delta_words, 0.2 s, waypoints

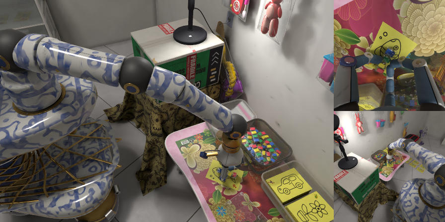R 199 806 459, 6 100 -1, 44 -2 90, 14, tips 0 -26 134, 7 6 133, -7 6 133. Camera 1089, -2 72 69, 100 3 0

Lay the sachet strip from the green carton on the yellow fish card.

R left 1 down 4 away 2 close 13t500508496i495495496m504495496
